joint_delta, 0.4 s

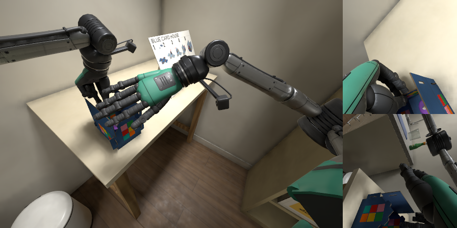R joints 78 67 -53 126 117 -56 -68, 436 -79 1001, 44 35 -83, -36 91 20, 28, tips 55 104 74, 27 141 101, 4 153 102, -17 142 101, -40 123 85. L joints 112 13 -91 75 75 -101 90, 579 18 949, -24 -3 -97, -82 -53 22, 0, tips 15 -39 124, 24 -51 125, 5 -52 124, -10 -43 56, -22 -42 51. Torso joints 178. Base. Camera 173 -36 1229, 66 -35 -66, -39 -92 8

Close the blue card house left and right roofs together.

R492464513480510510433501t500500500i500503496m501500499r500502496l500500500 L497500498500500502501501t504480492i497510496m500507497r500501500l500500500 B500500500
